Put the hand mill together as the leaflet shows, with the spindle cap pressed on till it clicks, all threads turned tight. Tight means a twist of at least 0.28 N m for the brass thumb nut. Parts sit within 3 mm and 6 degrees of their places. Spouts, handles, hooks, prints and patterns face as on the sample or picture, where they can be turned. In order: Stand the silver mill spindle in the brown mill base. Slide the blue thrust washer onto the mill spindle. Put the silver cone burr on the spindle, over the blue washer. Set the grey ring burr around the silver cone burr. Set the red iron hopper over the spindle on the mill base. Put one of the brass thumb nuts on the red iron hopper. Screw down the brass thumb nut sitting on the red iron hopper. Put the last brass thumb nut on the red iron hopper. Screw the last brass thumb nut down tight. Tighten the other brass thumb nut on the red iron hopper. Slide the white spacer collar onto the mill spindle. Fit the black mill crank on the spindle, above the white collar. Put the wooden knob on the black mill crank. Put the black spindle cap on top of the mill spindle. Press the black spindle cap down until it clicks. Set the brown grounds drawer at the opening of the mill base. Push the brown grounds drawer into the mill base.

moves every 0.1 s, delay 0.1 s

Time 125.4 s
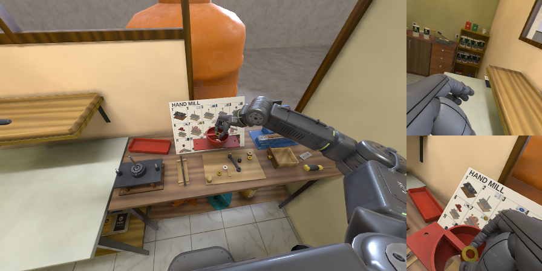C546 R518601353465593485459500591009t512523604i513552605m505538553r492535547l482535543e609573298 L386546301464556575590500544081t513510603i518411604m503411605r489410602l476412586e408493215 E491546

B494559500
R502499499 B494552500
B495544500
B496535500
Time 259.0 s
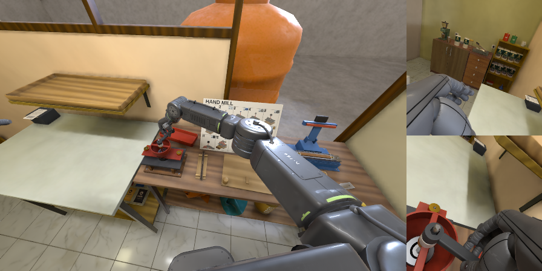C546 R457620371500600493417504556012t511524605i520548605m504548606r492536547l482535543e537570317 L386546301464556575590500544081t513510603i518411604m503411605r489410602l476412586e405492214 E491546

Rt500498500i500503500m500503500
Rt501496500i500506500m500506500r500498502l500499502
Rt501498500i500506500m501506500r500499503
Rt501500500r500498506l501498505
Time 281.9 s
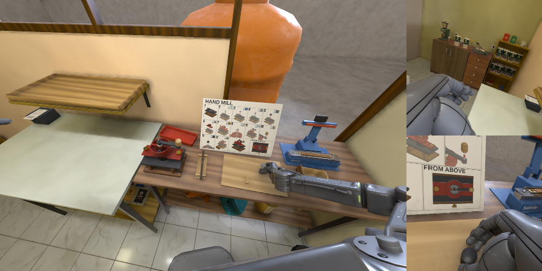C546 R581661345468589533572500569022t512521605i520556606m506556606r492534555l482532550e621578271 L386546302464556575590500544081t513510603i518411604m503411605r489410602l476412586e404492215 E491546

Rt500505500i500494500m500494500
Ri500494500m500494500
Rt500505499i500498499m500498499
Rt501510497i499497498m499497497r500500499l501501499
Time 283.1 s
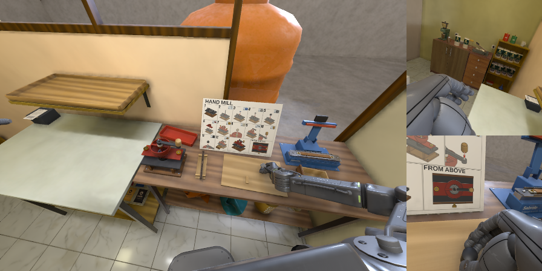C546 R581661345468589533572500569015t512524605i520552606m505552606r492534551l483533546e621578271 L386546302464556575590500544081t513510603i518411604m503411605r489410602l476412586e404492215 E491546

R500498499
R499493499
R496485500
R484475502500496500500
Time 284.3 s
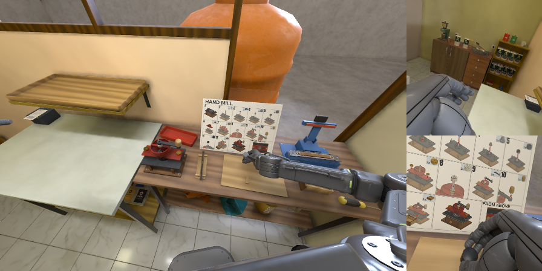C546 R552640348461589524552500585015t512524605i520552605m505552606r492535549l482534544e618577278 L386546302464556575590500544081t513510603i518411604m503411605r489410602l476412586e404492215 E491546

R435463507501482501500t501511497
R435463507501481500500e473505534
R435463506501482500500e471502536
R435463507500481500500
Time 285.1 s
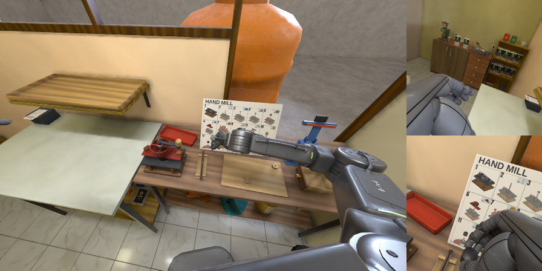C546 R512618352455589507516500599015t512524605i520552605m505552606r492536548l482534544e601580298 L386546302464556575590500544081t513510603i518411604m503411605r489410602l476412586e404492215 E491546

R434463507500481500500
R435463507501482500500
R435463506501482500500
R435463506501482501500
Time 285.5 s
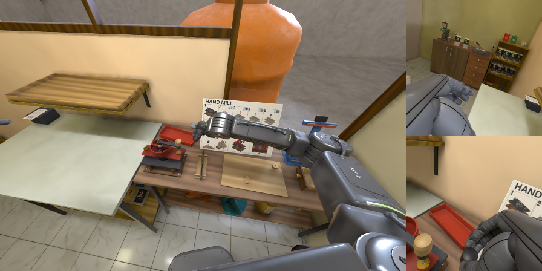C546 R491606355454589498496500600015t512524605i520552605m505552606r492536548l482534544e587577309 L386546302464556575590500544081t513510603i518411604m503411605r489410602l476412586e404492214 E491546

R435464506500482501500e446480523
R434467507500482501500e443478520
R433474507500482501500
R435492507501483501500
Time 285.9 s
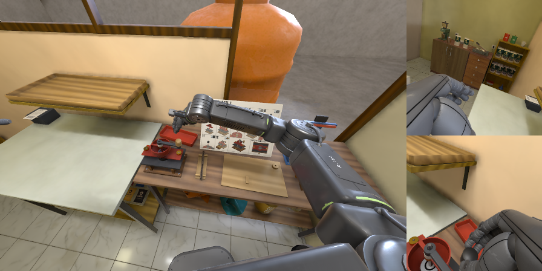C546 R471596357455589489477501597015t512524605i520552605m505552606r492536548l482534544e571571317 L386546301464556575590500544081t513510603i518411604m503411605r489410602l476412586e404492214 E491546

R440513506501485501500
R455535505501489501500
R472549503501493501500
R487548501
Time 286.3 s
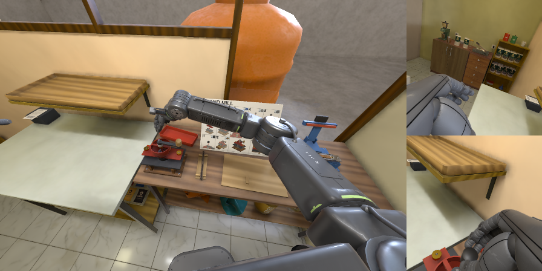C546 R453600358458589482462500592015t512524605i520552605m505552606r492536548l482534544e554570319 L386546301464556575590500544081t513510603i518411604m503411605r489410602l476412586e405492214 E491546

R496539500
R500524499
Rt500508498i500497499m500495498
Rr500499500
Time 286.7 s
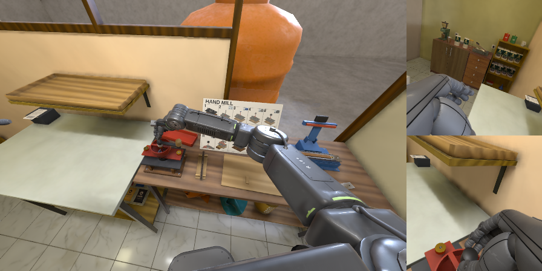C546 R451611359457589482460500592015t512524605i520552605m505552606r492536548l482534544e550577317 L386546301464556575590500544081t513510603i518411604m503411605r489410602l476412586e404492214 E491546

Rr500499501l500500501
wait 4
R502499499
R503499499
hold
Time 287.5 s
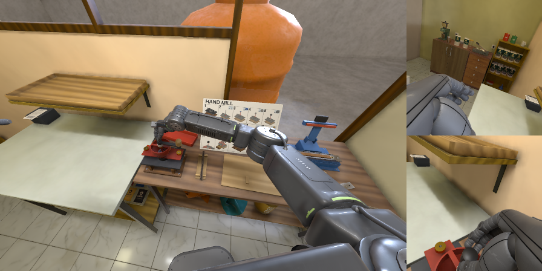C546 R451612359457589482460499592015t512524605i520552605m505552606r492535549l482534545e550577317 L386546301464556575590500544081t513510603i518411604m503411605r489410602l476412586e404492214 E491546

hold
R502499499
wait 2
R501500499501500499500
R500501498503500497500
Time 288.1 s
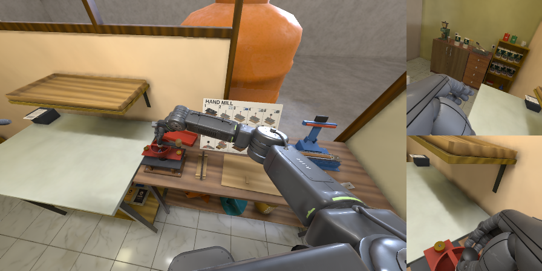C546 R451612359457589482460499592015t512524605i520552605m505552606r492535549l482534545e550578317 L386546301464556575590500544081t513510603i518411604m503411605r489410602l476412586e405492214 E491546

R500502498503500496500
R500503498e496496501
R500504499502500498500
R501505499
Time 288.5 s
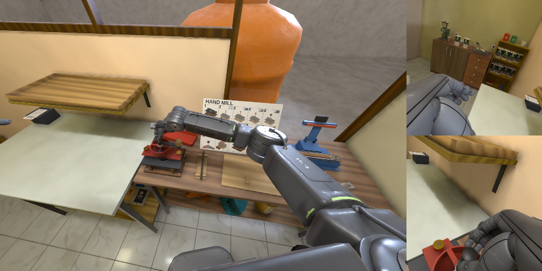C546 R451613359460590484460498592015t512524605i520552605m505552606r492535549l482534545e549577317 L386546301464556575590500544081t513510603i518411604m503411605r489410602l476412586e405492214 E491546

R501505499
R501506499
R501505499
hold
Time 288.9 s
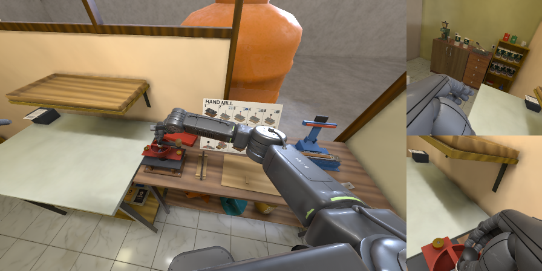C546 R451615359461591485460498592015t512524605i520552605m505552606r492535549l482534545e549577317 L386546301464556575590500544081t513510603i518411604m503411605r489410602l476412586e404492214 E491546

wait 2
R502499499t500506498m500496498
Rt500502500i500499500m500499500
Rt500499500i500501500m500501500
Rt500499500i500502500m500501500
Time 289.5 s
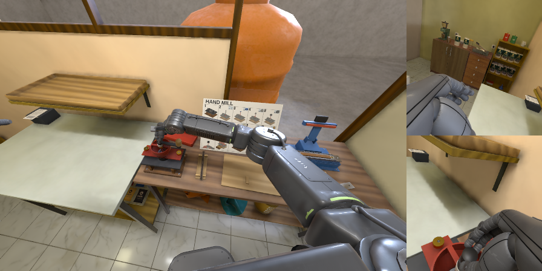C546 R451615359461591485460498592018t512523605i521553605m505553606r492535549l482534545e549578317 L386546301464556575590500544081t513510603i518411604m503411605r489410602l476412586e404492214 E491546

Rt500498500i500502500m500502500
R501499499t500498500i500503500m500503500
Rt500495500i500505500m500507500r500500501l500500501
Ri500507500m500507500r500500502l500499503
Rm500505499r500500503
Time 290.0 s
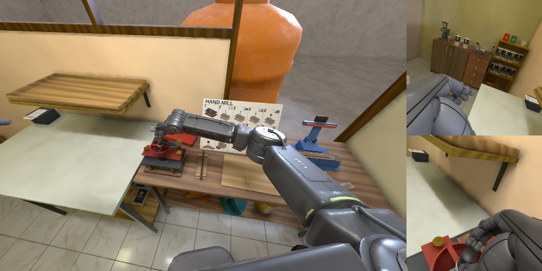C546 R451615359461591485460498592026t512519605i520557605m505558606r492535550l482534545e549578317 L386546301464556575590500544081t513510603i518411604m503411605r489410602l476412586e404492214 E491546

Rr500500503l501499503
Rl501499502
R501498499r500500502l501499502
R501495499i499500500
R501491499l500500501
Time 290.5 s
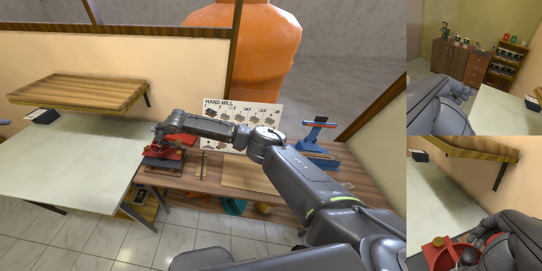C546 R451615359461591485460498592032t512517605i520561605m505562605r492535553l482532549e549578317 L386546301464556575590500544081t513510603i518411604m503411605r489410602l476412586e404492214 E491546

R502488498504502501500r500499501
R502488498507503502500
R502489497512505503500
R502491497515507504500r500499501
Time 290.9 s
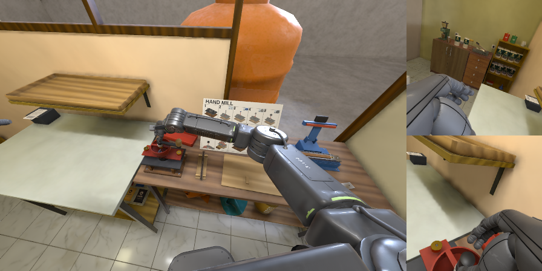C546 R451612359460591490462494592032t512517605i520561605m505562605r492534555l482532550e550577317 L386546301464556575590500544081t513510603i518411604m503411605r489410602l476412586e405492214 E491546

R502493496515507504500
R502494497514507504500
R502496497511505503500
hold
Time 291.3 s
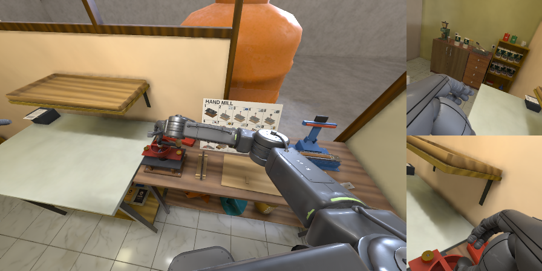C546 R451610358456589508470477592032t512517605i520561605m505562605r492533555l482532550e552581316 L386546301464556575590500544081t513510603i518411604m503411605r489410602l476412586e404492214 E491546

R501498499504502501500
R501499499
hold
hold
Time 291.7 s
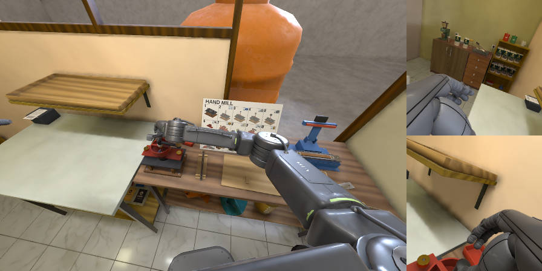C546 R451610359456589512471473592032t512517605i520561605m505562605r492533555l482532550e552581315 L386546301464556575590500544081t513510603i518411604m503411605r489410602l476412586e404492214 E491546

hold
Rt501500500
Rt513506500i501509500m500504501r500500501
Rt534522493i502527497m500518503r499500513l500499503
Rt543539480i502544488m499546496r496522540l497506524
Rt531551467i502547478m498558483r494565540l489535537
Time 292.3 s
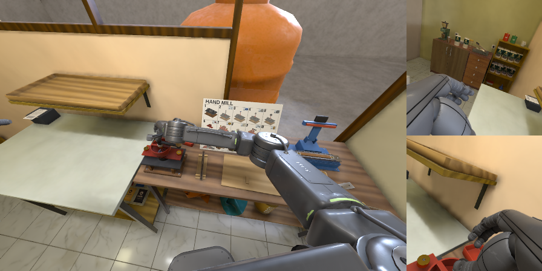C546 R451610358455589512472473592034t526523605i521571606m505567607r492533559l482532550e552582315 L386546301464556575590500544081t513510603i518411604m503411605r489410602l476412586e404492214 E491546

Rt503553461i501533479m498546479r494583515l482564521
Rt493535472i500515487r497565490l486564498
Rt492516487i500503498m500504496r500528485l496539486
Rt498500501i497493507m500493506r500508493l500511492
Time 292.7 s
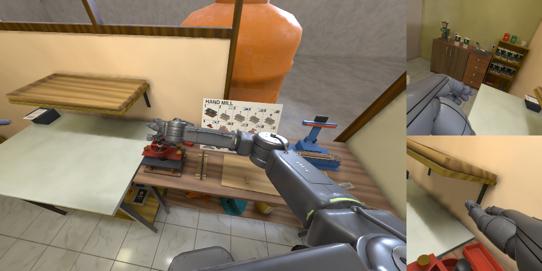C546 R451610358455589512472473592028t555582564i522618584m504626589r485610592l466588583e552582315 L386546301464556575590500544081t513510603i518411604m503411605r489410602l476412586e404492214 E491546

Rt497488509i492468521m499462518r500485509l501496503
Rt489476512i492441523m500426503r503441510l505466513
Rt479467508i496433513m501422472r506420483l512439497
Rt472465498i499454502m502450457r505437461l513441473
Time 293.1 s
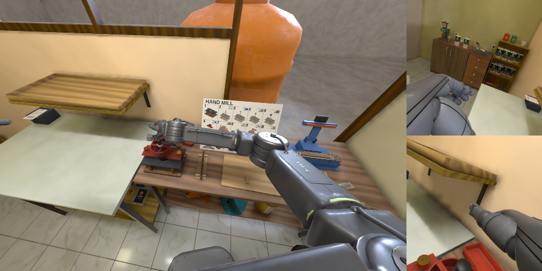C546 R451610358455589512472473592001t547575571i515590603m503587606r486596598l468591581e552582315 L386546301464556575590500544081t513510603i518411604m503411605r489410602l476412586e404492214 E491546

Rt478474494i500479498r503473460l505466466
Rt487485494i500492498r501496480l504491476
Rt494496496i500497499m500499496
Rt498498498i500498499r500500497l501500496
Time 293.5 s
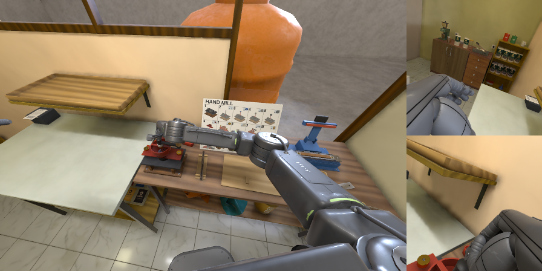C546 R451610358455589512472473592000t521540570i514544606m505537564r491533558l480532554e552582315 L386546301464556575590500544081t513510603i518411604m503411605r489410602l476412586e404492214 E491546

R501501499t499498499i500498499
R501504499t499498500i500499500r500500499
R501506499i500497499e500500500
R501507499i500498500
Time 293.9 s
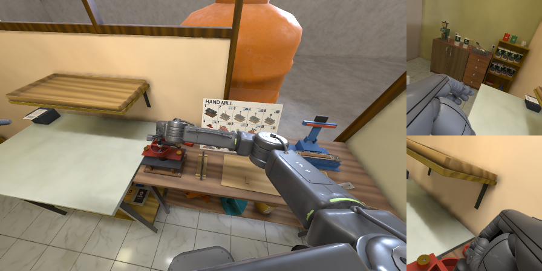C546 R451610359455589512472473592000t518538567i514541605m505536562r491534556l481532550e552582315 L386546301464556575590500544081t513510603i518411604m503411605r489410602l476412586e404492214 E491546

R502507499i500499500
R502507499i500501500
R502507499
R501507499
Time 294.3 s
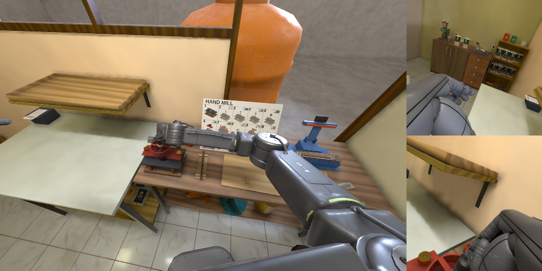C546 R451613358455589512471473592000t518537568i515539604m505536562r492534556l481532550e552582315 L386546301464556575590500544081t513510603i518411604m503411605r489410602l476412586e404492214 E491546

R501509499i499502501
R501511500i499503501
R500513500
R501515501i500498499
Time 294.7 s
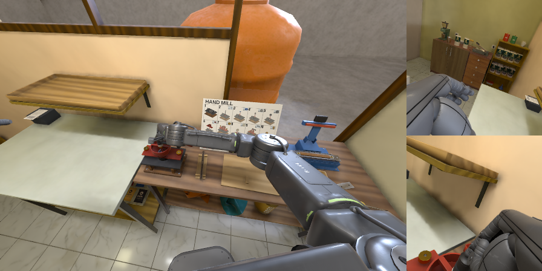C546 R451613359455588512471472592000t518537568i514542605m505536562r492534556l481532550e552583316 L386546302464556575590500544081t513510603i518411604m503411605r489410602l476412586e404493215 E491546

R501516501i500501500
R501519501i500501500
R501521501i500501500
R500523501
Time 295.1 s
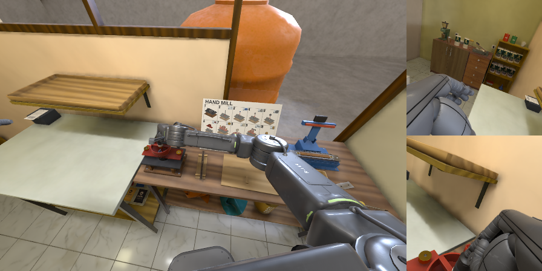C546 R451614359454588513472471592000t518537568i515540605m505536562r492534556l481532550e552584316 L386546302464556575590500544081t513510603i518411604m503411605r489410602l476412586e404493216 E491546

R500501502499500500500
R499501502499500499500i499501500
hold
hold
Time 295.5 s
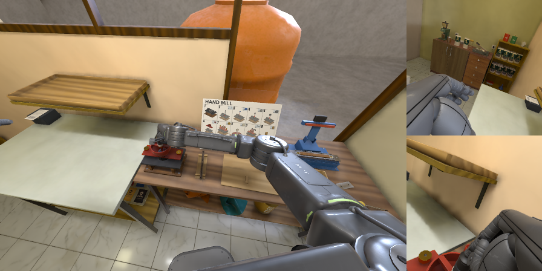C546 R451613359454588513472471591000t518537568i515539604m505536562r492534556l481532550e552584315 L386546302464556575590500544081t513510603i518411604m503411605r489410602l476412586e404493216 E491546

Ri499501501
hold
hold
L501500500
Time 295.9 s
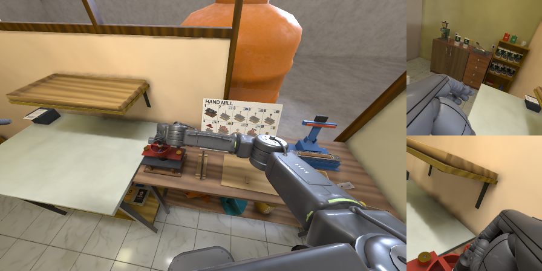C546 R451613359454588513471472592000t518537568i515539604m505536562r492534556l481532550e552584315 L386546302464556575590500544081t513510603i518411604m503411605r489410602l476412586e404492215 E491546

R501502499499500499500i500499500
R502499499
R502494499
R501485499i499501500
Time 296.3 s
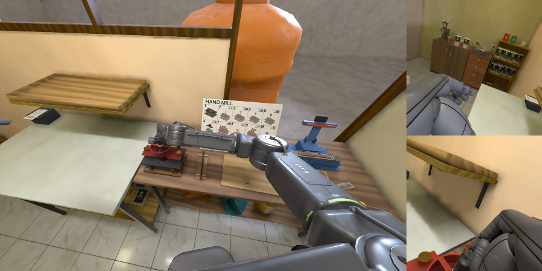C546 R451613359455588512471472592000t518537568i515540604m505536562r492534556l481532550e552583315 L386546302464556575590500544081t513510603i518411604m503411605r489410602l476412586e404492215 E491546

R501477499
R501475499i500501500
R501480499
R501487499e499489504
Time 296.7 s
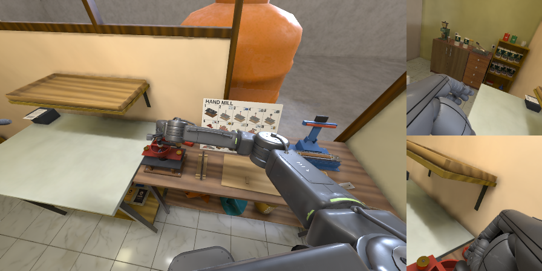C546 R451608358455589512471473592000t518537568i515539604m505536562r492534556l481532550e552581316 L386546301464556575590500544081t513510603i518411604m503411605r489410602l476412586e404492214 E491546

Re500494502
hold
Ri500501501
hold
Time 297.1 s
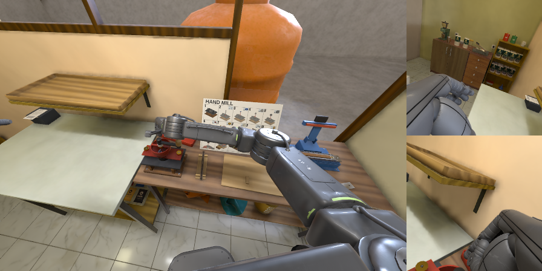C546 R451605359455589512471473592000t518537568i515538604m505536562r492534556l481532550e552579316 L386547302464556575590500544081t513510603i518411604m503411605r489410602l476412586e404492215 E491546

hold
Ri500501500 B500500496
B500500485
B500500469
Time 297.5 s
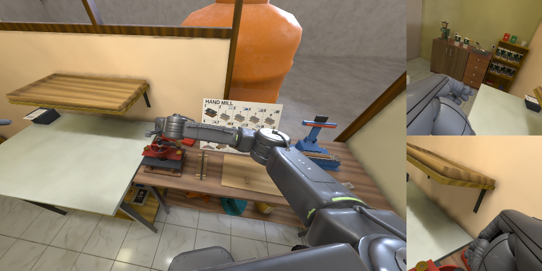C546 R451605358455589512471473592000t518537568i515539604m505536562r492534556l481532550e553579316 L386547302464556575590500544081t513510603i518411604m503411605r489410602l476412586e404492215 E491546

Ri500499500 B500499453
B500499440
Ri500499500 B500499431
R502499499i500501500 B499500426
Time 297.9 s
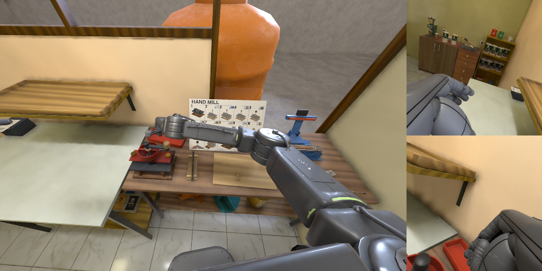C546 R452605359455589512471473592000t518537568i515539604m505536562r492534556l481532550e553579317 L386547302464556575590500544081t513510603i518411604m503411605r489410602l476412586e405492215 E491546

B499499426
B500499431
B500499440
B500500453
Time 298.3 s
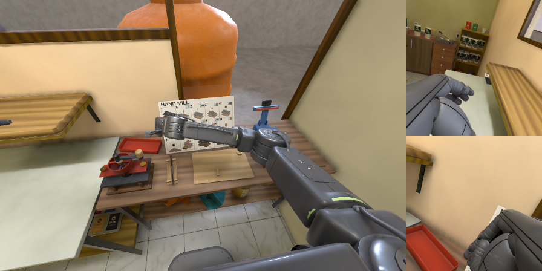C546 R451605358455589512471473592000t518537568i515538604m505536562r492534556l481532550e553579316 L386547301464556575590500544081t513510603i518411604m503411605r489410602l476412586e404492215 E491546

Ri499501501 B500500468
B500500485
hold
Ri500501501
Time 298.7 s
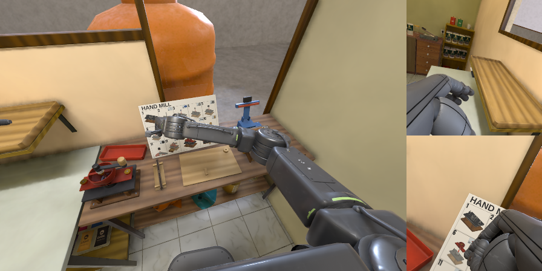C546 R451605358455589512471473592000t518537568i515539604m505536562r492534556l481532550e552579316 L386547301464556574590500544081t513510603i518411604m503411605r489410602l476412586e404492214 E491546

hold
hold
hold
Rt500500501i499504501
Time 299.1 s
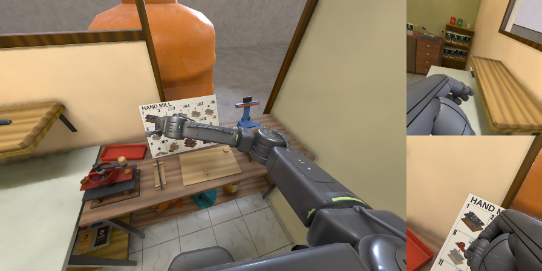C546 R451605358455589512471473592000t518537568i515539604m505536562r492534556l481532550e553579316 L386547302464556575590500544081t513510603i518411604m503411605r489410602l476412586e404492215 E491546

Rt498497516i498521504m500503510r500500503l500500501
Rt496481532i498547500m499520528r499504520l501498510
Rt496456532i501564488m498552533r497535540l498515533
Rt496437508i505552482m499564520r496569531l494550534
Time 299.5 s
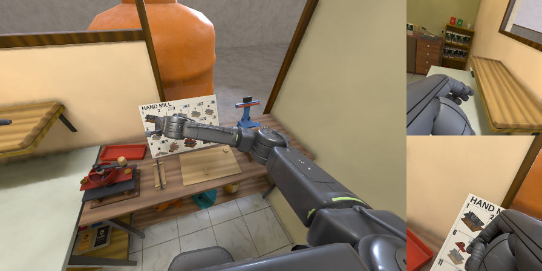C546 R451605358455589512471473592002t516534583i513557608m505540574r491533561l481531552e553579316 L386547301464556575590500544081t513510603i518411604m503411605r489410602l476412586e404492215 E491546

Rt496449493i503529485m500556501r499572511l492571510
Rt499470486i503513490l493559489
Ri501505496r501518491l499527485
Ri501502498l501508493
